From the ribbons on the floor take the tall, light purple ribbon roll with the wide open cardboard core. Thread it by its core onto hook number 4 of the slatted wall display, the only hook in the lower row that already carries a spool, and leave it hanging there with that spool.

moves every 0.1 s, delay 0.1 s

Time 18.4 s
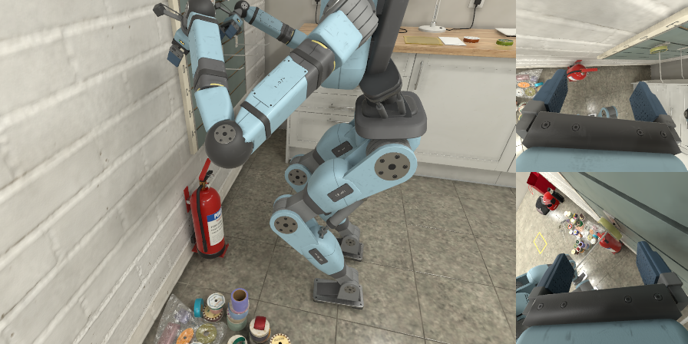C533 R456577655448558437442531575094e569596684 L439559513455568557547463581094e481581405

hold
R506504499 L502507498
R514510497 L504517495
R526516497 L507530491
R538519499 L510542488
R547516502e553502503 L512549486
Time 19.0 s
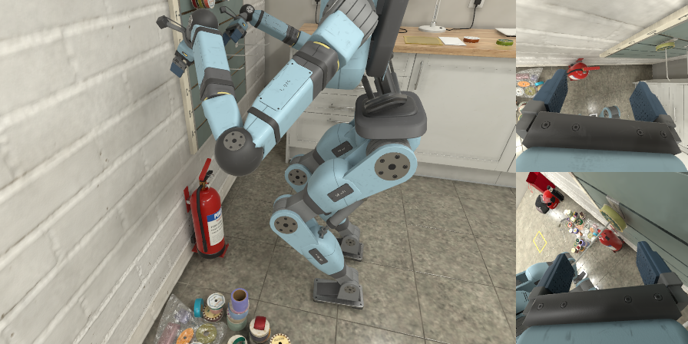C533 R465582654448558437442530576094e577597685 L441569510455568557547463580094e487583400

R551509507e555498502 L513551485
R552504510e556494501 L513551485
R552502512e555493498 L512552485
R552501513e553495493 L512552485
R552501512e550499487 L512551485
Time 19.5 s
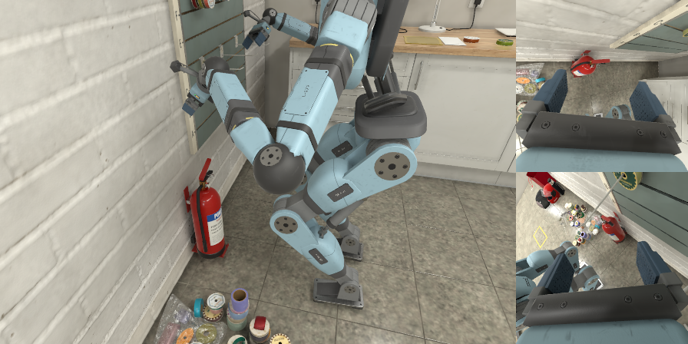C533 R493586659448558437442530576094e607596685 L448597502455568558547463580094e507585386

R551500512e547503482 L512550486
R550500512e543506477 L511550486
R543501511 L510543487
R532501508 L507531490
R518501505 L504518495
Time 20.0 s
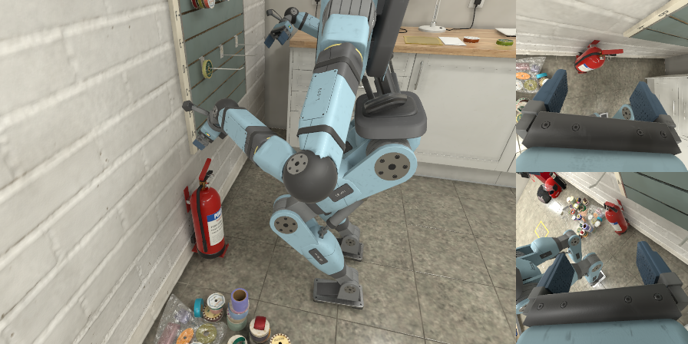C533 R518586664448558437442530576094e631597674 L454622494455568558547463580094e521585380

R507501502 L501508499
L500502500
hold
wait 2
L501502501501501499500
L502505503502502498500
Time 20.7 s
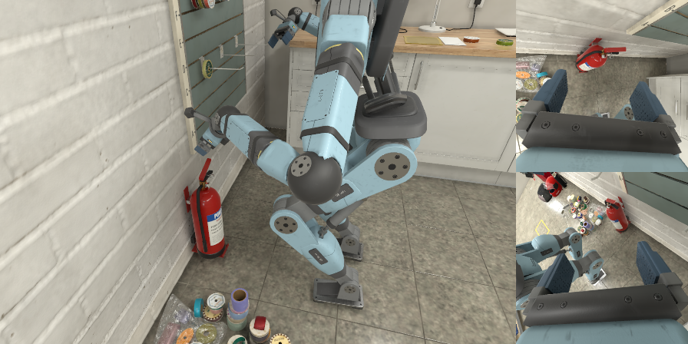C533 R521586665448558437442530575094e635598671 L455626494455568557547463581094e523586379

L504509505502503497500
L505512507503505497500e500504503
L506515508505506496500e501506504
L507517510507506495500e501507504
L507519511508506495500e501508505
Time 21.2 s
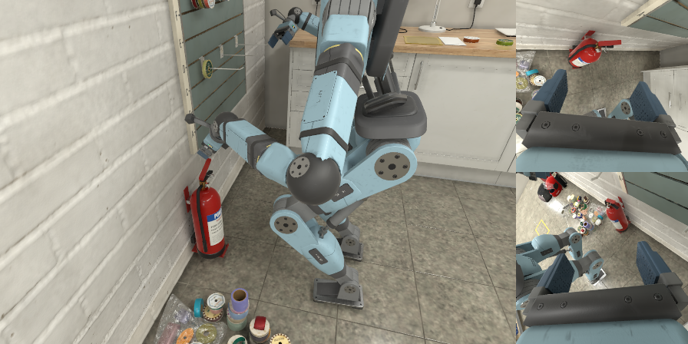C533 R521586665448558437442530575094e635598671 L457631497463567564550456575094e523587380

L506519511510505496500e501509505
L504520511511504497500e502510506
L503522510511502497500e502511507
L500523508512499498500e502511508
L497525506512496499500
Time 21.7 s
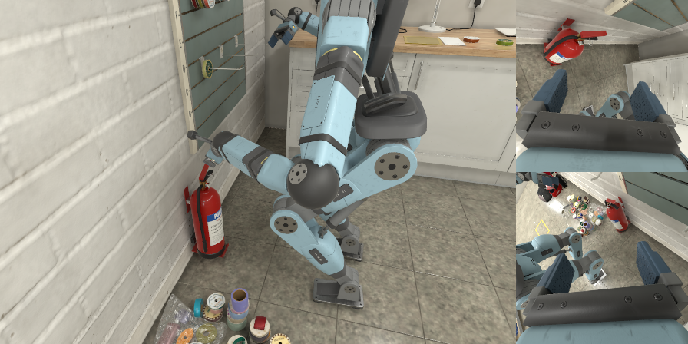C533 R521586665448558437442530575094e635598671 L460642503473556578552440561094e524592384

L494528503510494499500
L491532499508491500500e501513510
L489536495505488501500e501512510
L489541490502485501500e502512510
L490547484498484500500
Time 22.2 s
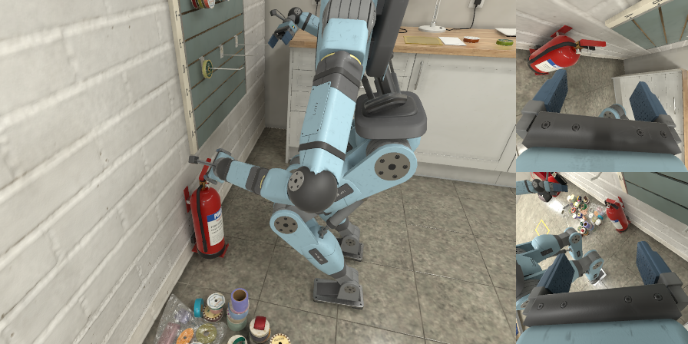C533 R521586665448558437442530575094e635598671 L456659503462542582543429556094e525599389

L491552479493483499500e501511510
L495555476490483498500e498510510
L500558471486484496500e498509510
L507559469484486494500e500509510
L512558467482487493500e500509510
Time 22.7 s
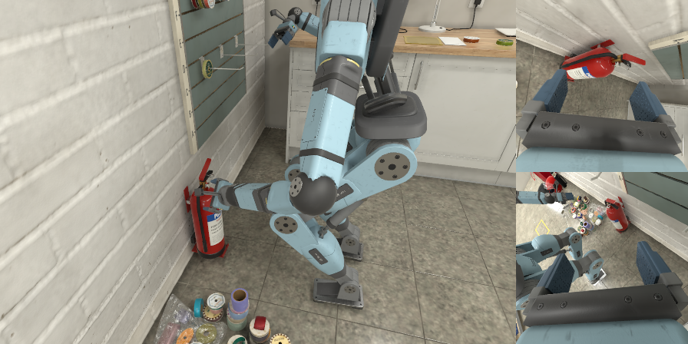C533 R521586665448558437442531575094e635598671 L452687492441553561521438575094e527607395

L518556467480489491500e500509510
L522553467480492489500e500508509
L526548469481494488500e500508509
L528543470482495487500e500507508
L528537473484497487500e500506508
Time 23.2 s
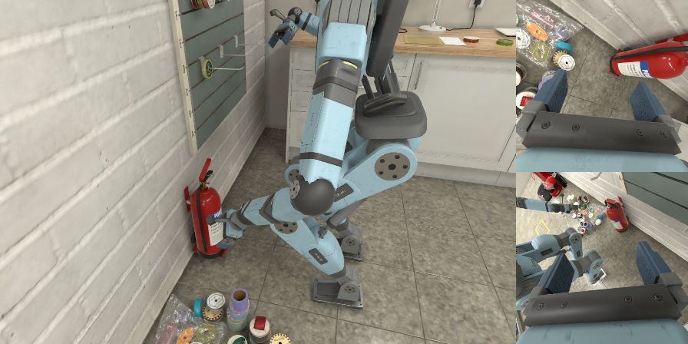C533 R521586665448558437442530575094e635598671 L462717474444579526498468595094e527612401

L527531476486498488500e501506507
L525525480488499489500e501505506
L523520485490500490500e500504506
L518515488492500492500e500503504
L513510491495500494500e500502503
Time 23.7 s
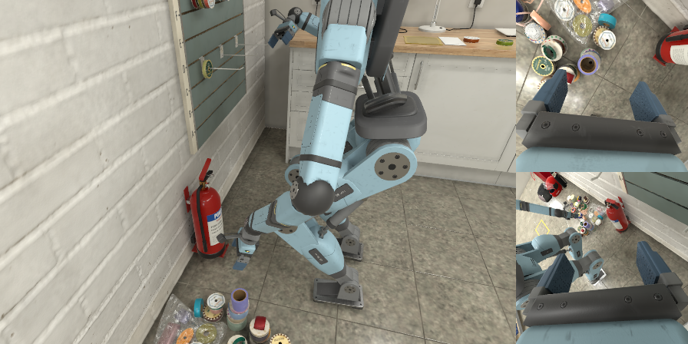C533 R521586665448558437442530575094e635598672 L476734461462593502491494599094e528615405

L508505495497500497500
L503502498
hold
L500500500500500499500
hold
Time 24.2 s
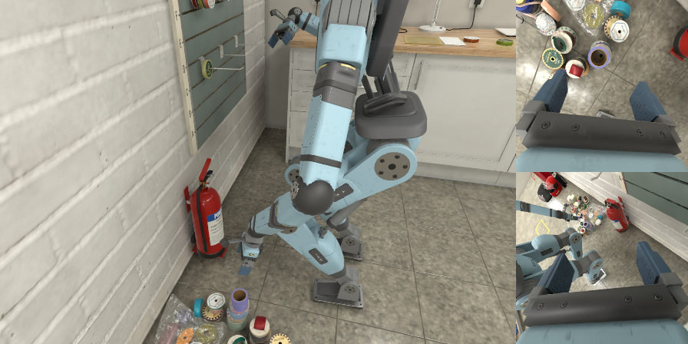C533 R521586665448558437442530575094e635598671 L480737458467594497490500600094e528616405

hold
R500502500e500503501 L499502500e500503500
R500508500e500509501 L499508500e500509500
R500516500e500516500 L500516500e500516500
R500522500e500520499 L500522500e500521501
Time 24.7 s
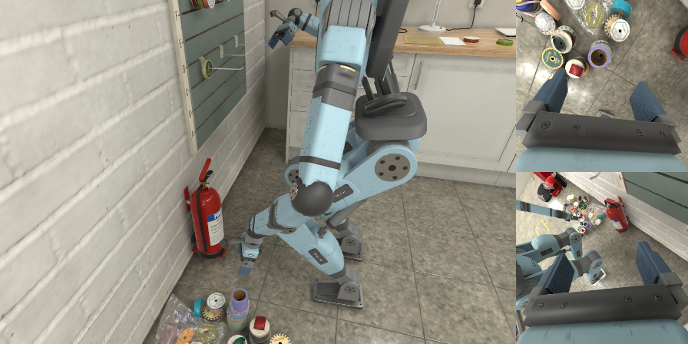C533 R521588665448558437442530575094e635600672 L480738458468595497490500600094e528617405

R500526500e501522498 L500526500e500524504
R500524500e501521499 L500524500e500522502
R500522500e500521500 L500521500e500521501
R500520501e500520500 L500520500e500520500
R500520500e500520500 L500520500e500520500
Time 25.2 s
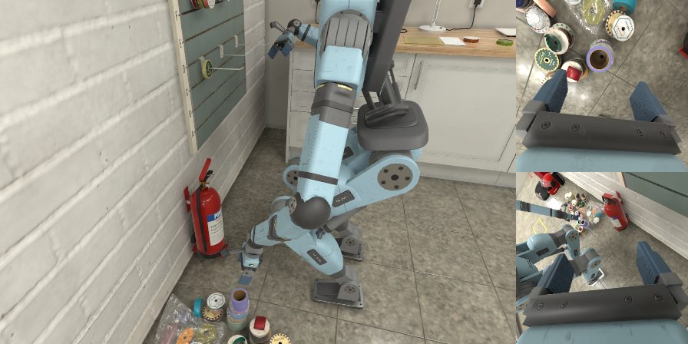C533 R521601665448558437442530575094e635611671 L480751458468595497490500600094e528629407

R500519500e500520501 L500519500e500520499
R500520500e500521500 L500520500e500520499
R500520500e499521500 L500520500e500520500
R500519500e500520500 L500519500e500520500
R500519500e500519501 L500519500e500520499
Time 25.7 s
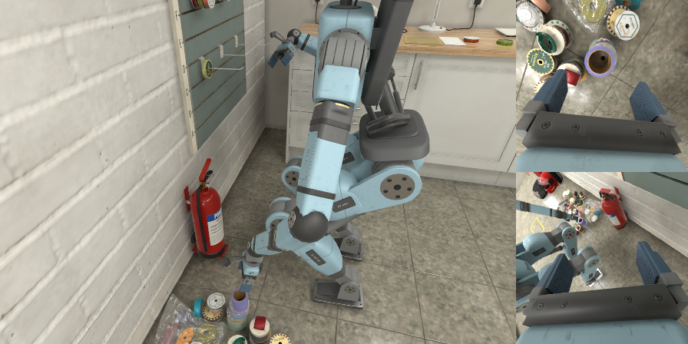C533 R521612665448558437442530575094e635623671 L480762459468595497490500600094e528640407

R500516500e499519502 L500516500e500518497
R500510500e498514503 L500510500e500513496
hold
hold
hold
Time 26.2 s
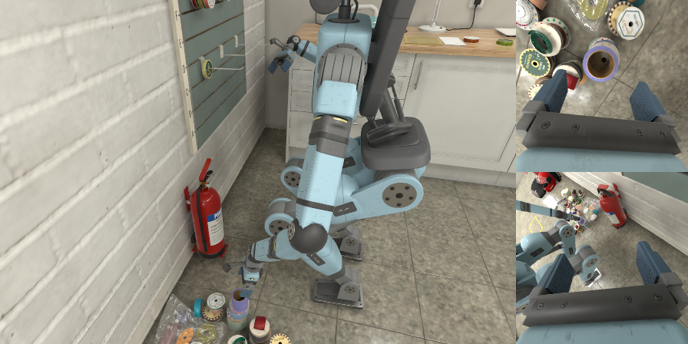C533 R521618665448558437442531575094e635631672 L480769459468595497490500600094e528648405

hold
hold
L498510500
L496520499
L494531499
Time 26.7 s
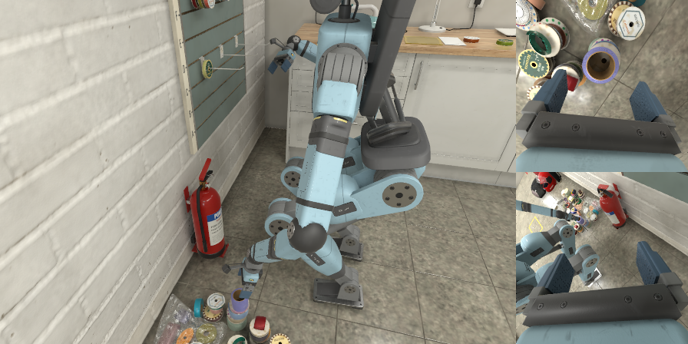C533 R521619665448558437442530575094e635630672 L480772459468595497490500600094e528649407

L492538498
L493535499
L495528499
L497521500
L498516500
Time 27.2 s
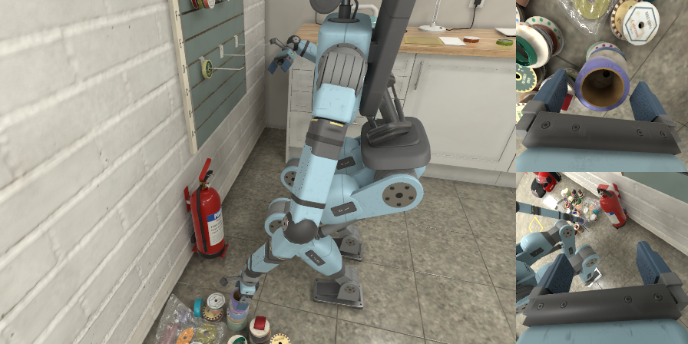C533 R521619665448558437442530575094e635630672 L476789458468595497491500600094e526658423

L500509500
L500503500
hold
hold
L500500500500500500470
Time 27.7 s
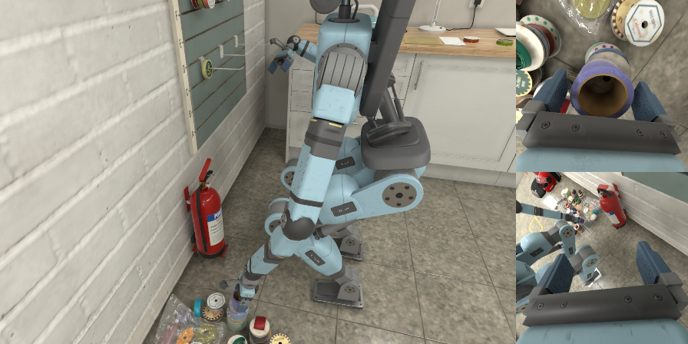C533 R521619665448558437442530575094e635630672 L476792458468595497490500600094e525660429

hold
hold
hold
L500498500
L500490500
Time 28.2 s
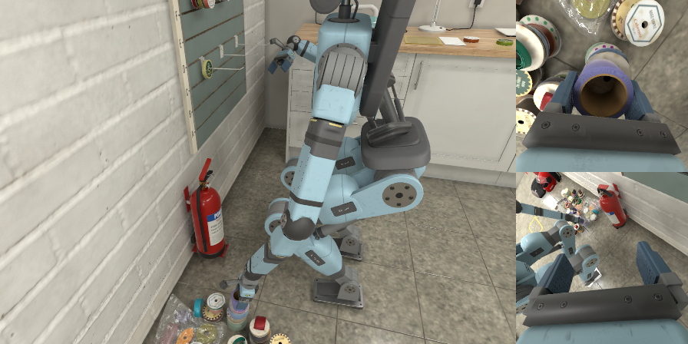C533 R521619665448558437442530575094e635630672 L476792458468595497490500600067e525660429

L500479499
L500465500
L500454501
L500448502
L500446503
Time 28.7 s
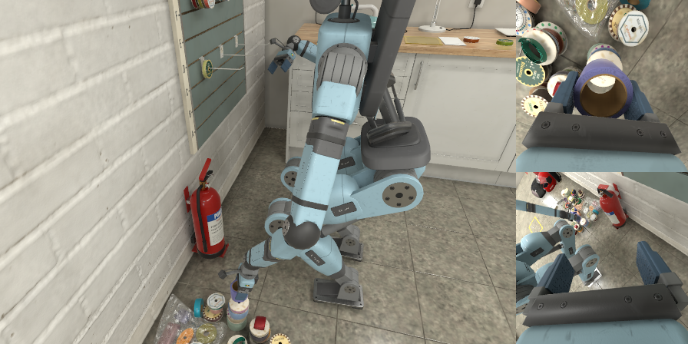C533 R521619665448558437442530575094e635630672 L476775458468595497490500600065e525652413

L501446504
L501446505
L501447507
L501447509500500501500
L501447510499501502500
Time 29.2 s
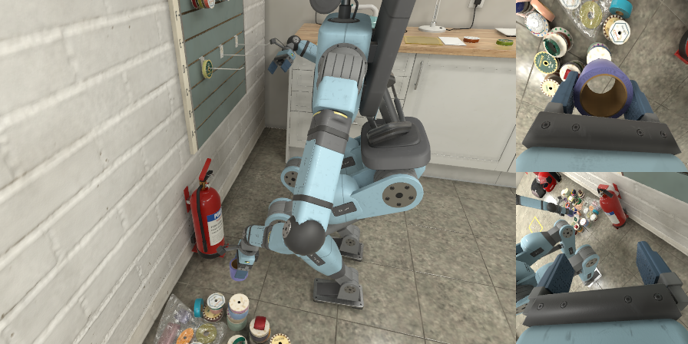C533 R521619665448558437442530575094e635630672 L477745461468595497490500600066e524637394

L501447511499502503500e500482484
L500447514498504506500
L500448515497505509500
L500448517497506512500
L501448519496507513500
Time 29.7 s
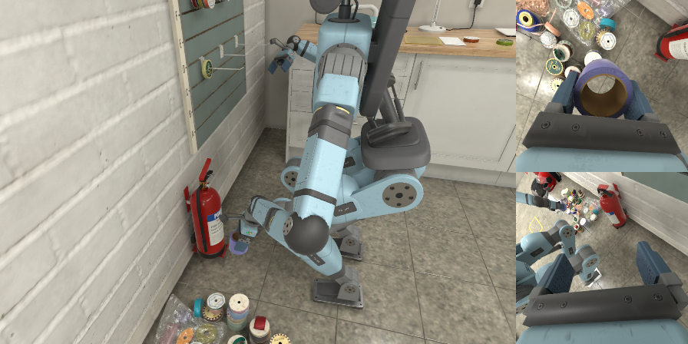C533 R521619665448558437442530575094e635630672 L478716468457590496497503600066e523627386

L502449522496508513500
L502450524496508513500
L502451526495508514500
L503452528495508514500
L503453530496507513500
